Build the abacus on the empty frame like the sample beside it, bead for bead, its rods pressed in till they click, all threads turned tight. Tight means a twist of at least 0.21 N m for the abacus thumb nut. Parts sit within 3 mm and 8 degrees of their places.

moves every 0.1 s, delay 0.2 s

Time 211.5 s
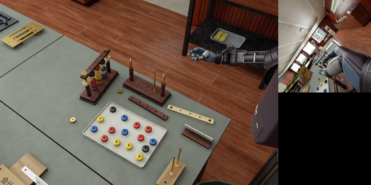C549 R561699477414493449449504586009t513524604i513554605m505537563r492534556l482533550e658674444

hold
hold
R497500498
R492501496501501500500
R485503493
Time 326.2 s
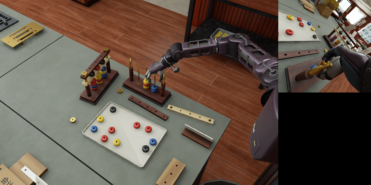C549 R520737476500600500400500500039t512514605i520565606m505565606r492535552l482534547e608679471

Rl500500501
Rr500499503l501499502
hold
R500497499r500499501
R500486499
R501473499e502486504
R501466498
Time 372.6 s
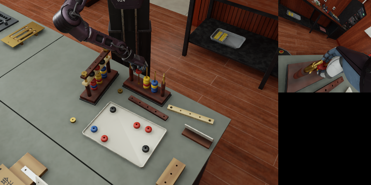C549 R499735491500600500598500517028t514519605i520559605m505560605r491536547l482535543e430646472

Rt500497500m500502500r500500501l500500501
Rt500498500r500498505l501498504
Ri500501500r500499504l500499503
R501498501r501497504l501498504
R501489501r500499504l500500503
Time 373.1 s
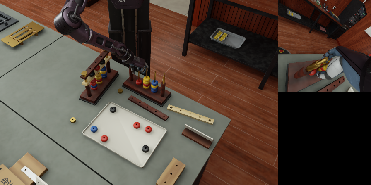C549 R499737491500600500598500517037t513514605i520564605m505565605r491535548l482535544e430648472

R501479500r500499504e503477496
R501468500l500500501e503467496
R500462499l500500501e501461497
R495460492500500502500e504450500
R490464485500500504500e509445503
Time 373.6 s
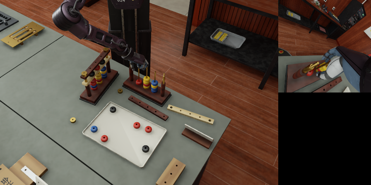C549 R499729491500600500598500517038t513514605i520564605m505565605r492533555l482534549e430640471

R489477484500500505500
R492490487499500504500
R493497489499499503500
R493499490500500503500
R492499489499500503500e501492502
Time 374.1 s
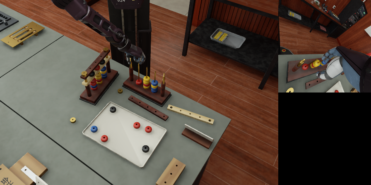C549 R494714484494600499598506517038t513514605i520564605m505565605r491533555l482534549e434616472

R493498489499500503500e494497502
R493498490499500503500e493498501
R491499486499500503500e484506501
R483502474499500506500e461525503
R474506464499501508500e452537506
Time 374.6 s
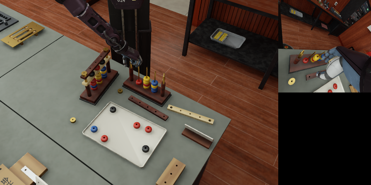C549 R490713479490599498598510517038t513514605i520564605m505565605r491533555l482534549e433614473

R468509458500508508500e460535508
R469513457499515506500e469530509
R471515458499522504500e475531509
R471517459499526503500
R470520459499528500500
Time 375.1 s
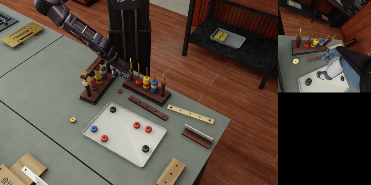C549 R476717460479598499597521506038t513514605i520564605m505565605r491533555l482534549e414630476

R471521460498528497500
R472523461497527495500
R472525462496527494500
R474528465495527493500
R476530468493527492500
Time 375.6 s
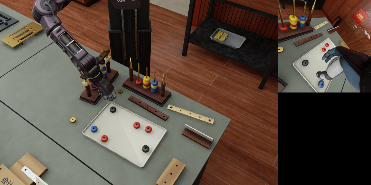C549 R460728439482598509589520460038t513514605i520564605m505565605r491533555l482534549e407641480

R478534470492526493500
R482536474492524494500
R489535482494517496500
R495529490496510498500
R500516496497504499500
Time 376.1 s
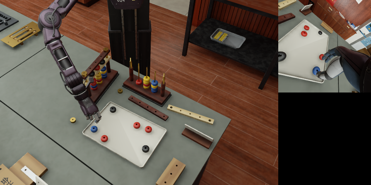C549 R447745423498600504562504422038t513514605i520564605m505565605r491533555l482534549e408656482

hold
hold
hold
hold
hold
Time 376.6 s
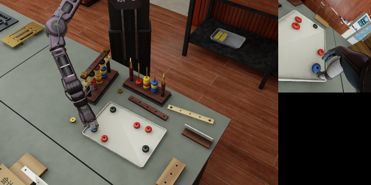C549 R445753420500600500555500416038t513514605i520564605m505565605r491533555l482534549e412664484

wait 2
R503508500
R503517500t500505500i500495500m500496500l501499501
R502521500
R501519501t500505500m500496500
R500512501t500502500i499500500m501500500
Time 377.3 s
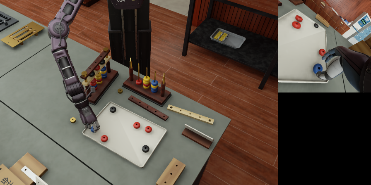C549 R446756420500600500555500417037t513514605i520564605m505564605r491533555l482533550e414669485

Rt500506499i499498500m500497500r500501499l500500499
R501500501t500509498i499496499m500496499r500500498l500500498
Rt500510497i500495499m500494498r500500497
Rt500511498i500494499m500493498l501500498
Rt501512497r500500498l501500498
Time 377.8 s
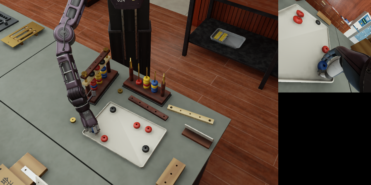C549 R446762420500600500555500416028t513520604i519559605m505561605r492534554l482533549e418676487

Rt501513497i499494499m500493498r500500498
Rt501515497i499493499m500492498r500500498l500500498
R500499501
Rr500500498l500500498
R500499501t501513497i499494499m499493498r500501498
Rt501509498i499496499m500495499l500501498
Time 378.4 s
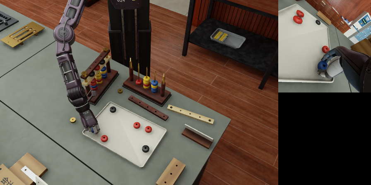C549 R446762420500600500555500416026t513520605i520558605m505560605r492533550l482533546e417676487

Rt501507498i500497499m500496499
Rt500505499i500498499m500497499r500501499
R501496501t500503499i500499499r500501500l500501501
R501490501t500507499i500497500m500496499r500501501
R505480505501497501500t501512497i499495499m500494498r500501500
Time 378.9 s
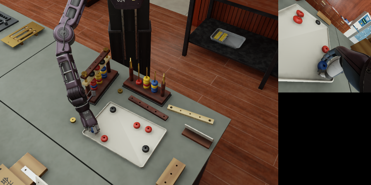C549 R446762420500600500555500416027t513520605i520559605m505560605r492534548l482534544e417676487

R513469514503493502500t501515497i499493499m500492498l500500499
R519464525505488504500r500501498
R525464534507484506500l500501499e487457490
R530467540508481508500t500512497i499495499m500493498l500501499e492465493
R532469542508479508500t500509498i500496499m500495498
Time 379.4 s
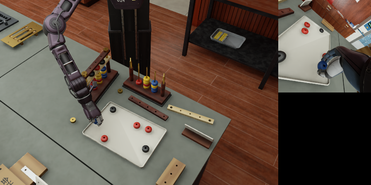C549 R451749426496600504565506424026t514520605i520558605m505560605r492536548l482534544e411661482

R533471544507478508500t500506499i500497500m500496499e498480496
R534472544505478507500t500505499i500498500m500497499r500500501l501499501e500485497
R534474544503479504500t500505499r500499502l501499502e503487496
R534475545501479501500t500504499i499499499m500497499r500499503e505485495
R533476545500479498500t500503499m500498499l500499502
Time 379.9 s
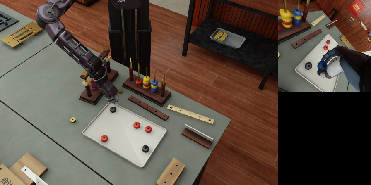C549 R467734447480597510586523454027t513519605i520558606m505560605r492536548l482535543e409647480

R533477545500479495500r500499502l500499502
R532478545499479493500t500508499i500497500m500496499
R532480545499479491500t501513497i500495499m500493498r499500500l501500500
R532481546500479489500t501516496i500493498m500492497r499501498l500501498
R532483546501479489500t501515496i499493498
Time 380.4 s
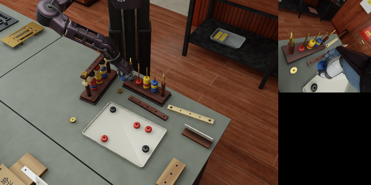C549 R484722470484599501598516489027t513520604i520558605m505560605r492534551l482533546e410642478

R529488540501483491500t501513497m500492498r500501498
R524494532501490494500i499494499r500501498l500501498
R516499521501495497500t501514497
R507500510
Rt500512497i499495499m499493498
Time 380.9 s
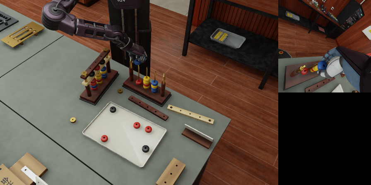C549 R499716490499600499599501517026t514520604i520558605m506560605r491536548l482535543e416645476

Rt500510498i499496499m499494498r500500499
Rt500508498i499497499m500495498
Rt500507499m500496499
Rr500500501l501499501
R501501500t500509498i500496499m500495498
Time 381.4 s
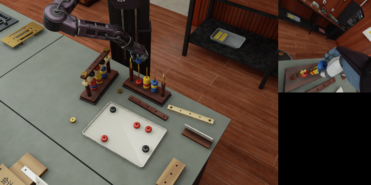C549 R499716491500600500598500518027t514520605i520558605m505560605r491536547l481535543e417646476

Rt500511497m500494498
Rt500510498r500500499l500501500
Rt500511498l500501499
R502500501t500513497i499495499m500493498
R502501501
R501505502t500512497
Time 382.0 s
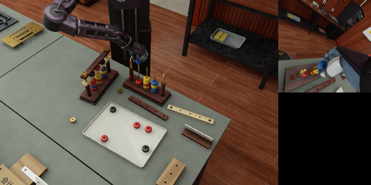C549 R499716491500600500598500518026t514520605i520558605m505559605r491536547l482535543e417646476

R500509502m500494498
R500514502t500511497
R501518501i500496499
R501527501e505516502
R501534500t500509499m500495499
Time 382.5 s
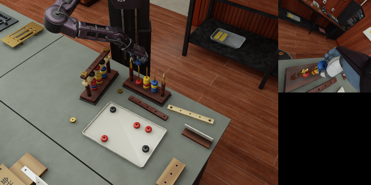C549 R499719491500600500598500518026t514520604i520558605m505559605r492536547l482535543e417649476

R501535500t500503500i500499500m500498500
R501530501t500499500i500501500m500501500
R501518501t500497500i499504500m500504500
Rt500496500i499505500m500505500
hold
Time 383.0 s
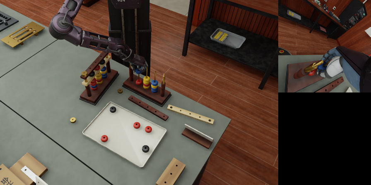C549 R499735491500600500598500518028t514518605i520558605m505560605r492536547l482535543e420659478

Rm500501500r500500501l500499502
Rt499499500i500502500r500499503l500499503
Rr500497504l500498505
R501494500r500499505l500499503
R501484500m500501500l500500503
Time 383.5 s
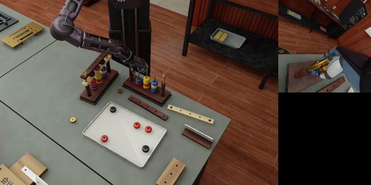C549 R499737491500600500598500518037t513515605i519563605m505564605r492535548l482534544e420660478

R501473501r500500503l501500501
R501464501l501500501
R501462497500502500500r500500502l500500501
R501464491500506500500l500500501
R500473479500511500500l500500501
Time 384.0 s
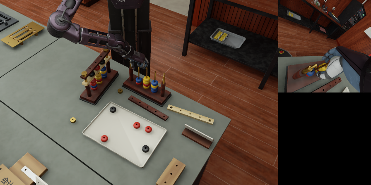C549 R499727491500600500598500518038t513514605i519564605m505565605r492534554l482533548e418654477

R500486465501516500500r500500501
R500499454501520500500e496497501
R500509448500523500500e499505501
R500517448499524500500
R500522449499524500500
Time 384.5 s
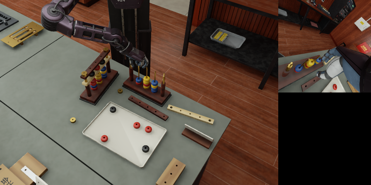C549 R499716477500600501600500495038t513514605i519564605m505565605r492534555l482533549e414646477

R499526451499524500500
R499529452499525500500
R500531453499525500500
R500533454499524501500
R500536457499524501500
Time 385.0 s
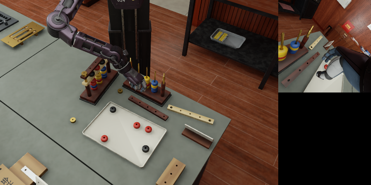C549 R498727451500600501588500453038t513514605i519564605m505565605r492534556l482533549e418657478

R500539460499524500500e532528505
R500540467499521500500
R500536478499515500500
R501527489499509500500
R501513496
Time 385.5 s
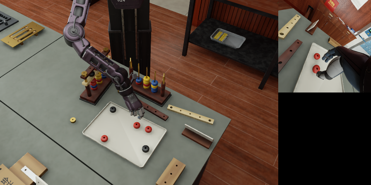C549 R497746428500600501561501421038t513514605i519564605m505565605r492534556l482533549e433671479

hold
hold
hold
R502509501
R502518501t500506500i500496500m500495500l501499501
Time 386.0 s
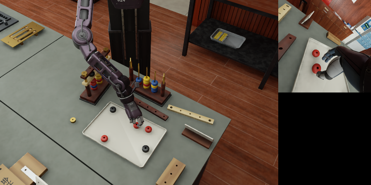C549 R497753425501600500555500416038t513514605i519564605m505565605r492534556l482533549e438675481

R501521501
R501518501i500496500m500495500
R501511501t500501499i500501500m500499500
Rt500506498i500498500m500497499r500500499l500500499
Rt501510498i500496500m500496499r500500497l500500498
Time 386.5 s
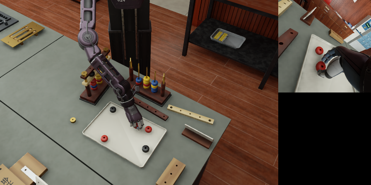C549 R497761425501600500555500416030t513519605i519561605m505561605r492534556l482532550e445680484

R501500501t501511498i500495499m500495499
Rt501511498i500495499l501500498
Rt501512497i499494498m500494498r500500498l501500498
R501499501t501513497i499493499m500493498r500500498
R501494501t501514497i499492499r500500498l500500498
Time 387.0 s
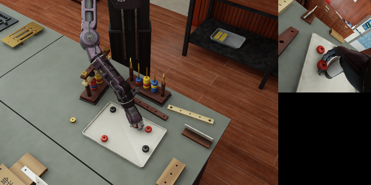C549 R497762425500600500555500416027t513521604i520561605m505560605r492534553l483533548e445680484

R501487502500499501500
R501476508500495501500r500500498l500500498
R500466517500489500500e465480490
R500462529500483500500t501512497i499494498m500494498r500500498l500501498e460474490
R501463538500479500500t501511498i499494499m500495499r500501498e463472492
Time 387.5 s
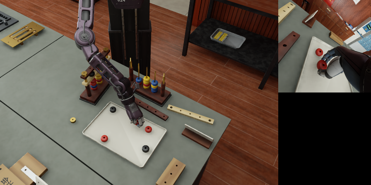C549 R497755427500600500559500419027t513521604i520561605m505559605r492534550l482533545e440677482

R502466542501476500500t501510498i499495499
R502468544501476500500l500501499
R502469546501475500500r499501499
R502471547501476500500t501509498i500495499m500496498
R503473547501476500500l500501500
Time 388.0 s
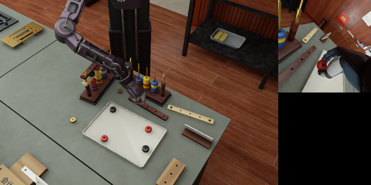C549 R498736447500600499585500448027t513521605i519561605m505560605r492534548l482534543e422664479

R503474547501476500500t501508498i500496499r500501499
R502475548501475500500t501509498i499495499m500496499e497469493
R502476549501475501500t501511498m500495499
R503478549501476501500t501514497i499493499m500494499
R503481548501478500500t501515496m500493498
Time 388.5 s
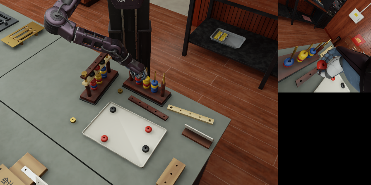C549 R499723471500600499599500489027t513520605i520561605m505560605r491536547l482535543e416650477

R502488540501484500500t501513497
R501495529501491500500t501511497m500494498
R501499516501496500500t500510498i499494499m500495499
R502500506t500508498m500496499
Ri500495499
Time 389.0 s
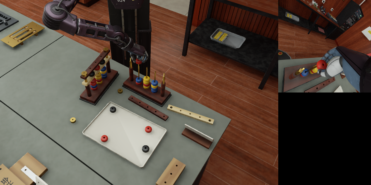C549 R499716490500600500599500517027t513521605i520561605m505560605r491536547l482535543e417643475

Rt501508498i500496499
R501501501
R500505500t501509498
R499509500t501511497i499494499m500495498
R500514500t501513497i499493499m500494498
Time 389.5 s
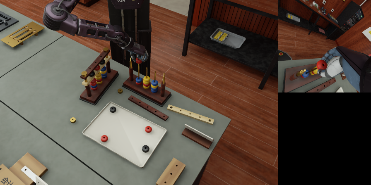C549 R499716491500600500598500518027t513520604i520561605m505560605r491536547l482535543e418644475

R501518500
R501527500t501514497m500493498
R501534501t501511498i499494499m500495499
R501535501t500504500i500498500m500498500
R501530501t500499500i500501500m500501500
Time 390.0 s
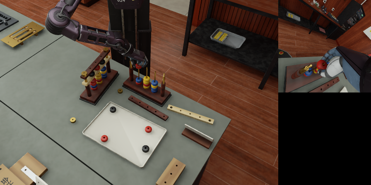C549 R499727490500600501598500518027t513521604i520561605m505559605r491536547l482535543e418650476

R501518501t500497500i500503500m500503500
Rt500496500i500505500m500505500
hold
Rt500497500i500501500m500502500r500500501l500500501
Rr500497503l500500503
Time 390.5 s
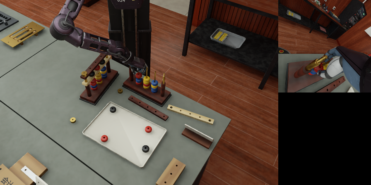C549 R499737491500600501598500518034t513517605i520565606m506564606r491536547l482535543e420659477

Rt500498500r500498505l500499503
R501492500r500499503l501498505
R501479500r500500502l501498503e498484496
R501466501r500500502l501499502e496474494
R501456501l500500501
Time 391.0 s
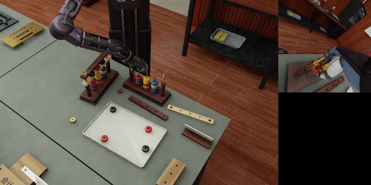C549 R499733490500600500598500517038t513514605i520565606m506565606r492534551l482533548e420656477

R501455501r500500502l500500502
R501461501r500500502
R501474501
Rr500500502
hold
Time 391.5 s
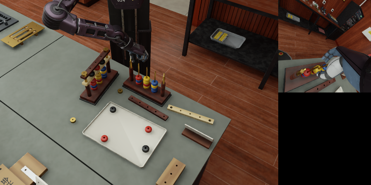C549 R499714491500600500598500517038t513514605i520565606m506565606r492533554l482533550e417643475

hold
B500502499
B500507494
R502499501 B500515487
B500523481
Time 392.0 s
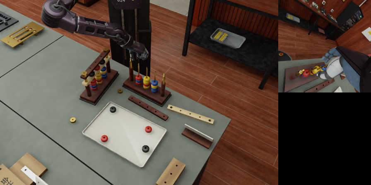C549 R499713490500600500599499517038t513514605i520565606m506565606r492533556l482533550e418641475

B500531475
B501537469
B501544463
B501550458
B502555454
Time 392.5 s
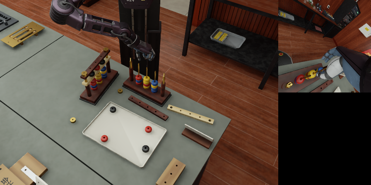C549 R510713489500600500600500507038t513514605i520565606m506565606r492533556l482533550e427641482

B502560449
B502564446
B503567444
B504570441
B503570440
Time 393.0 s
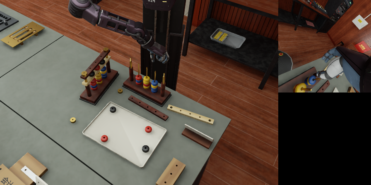C549 R528713484500600500599500487038t513514605i520565606m506565606r492533556l482533550e445641493

B503572439
B503571441
B503569442
B503568442
B503565445
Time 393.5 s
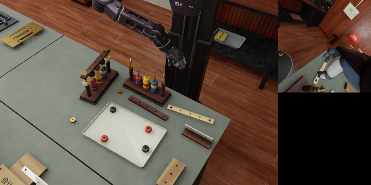C549 R547713474500600500594500465038t513514605i520565606m506565606r492533556l482533550e468641502

B502561449
B502557453
B501551457
B501546461
B501539467
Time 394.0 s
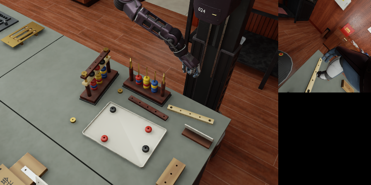C549 R560713463500600500586500450038t513514605i520565606m506565606r492533556l482533550e485641504

B501532473
B500525479
B500517485
B500509492
hold
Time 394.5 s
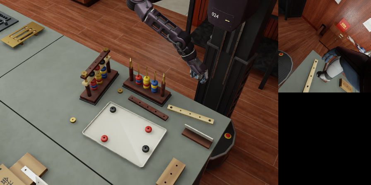C549 R567713455500600500580500441038t513514605i520565606m506565606r492533556l482533550e498641504

hold
hold
hold
R502500499500500501500
hold
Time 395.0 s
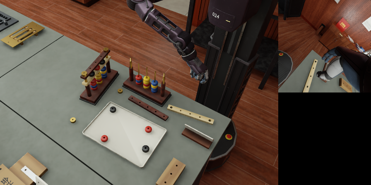C549 R567713455501600500580500440038t513514605i520565606m506565606r492533556l482533550e499641504

hold
hold
R488506491500505500500
R473513481500512500500
R462519474500520500500
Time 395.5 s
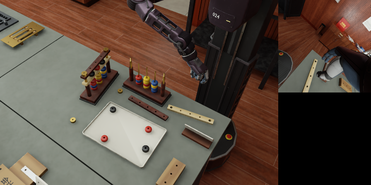C549 R565714454500600500578500438038t513514605i520565606m506565606r492533556l482533550e499641504

R458522472500525500500
R455524471500528501500
R455524471500529501500
R456525470499529501500
R456527470499529501500
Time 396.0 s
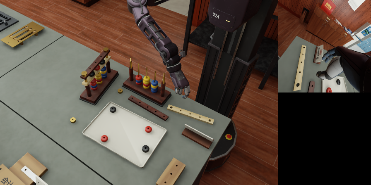C549 R545724441500600501549500413038t513514605i520565606m506565606r492533556l482533550e499649509

R456529471499529501500e511528495
R457530472500530501500e514527490
R460532473499529501500e518529486
R463535474499528501500
R473534481499522501500
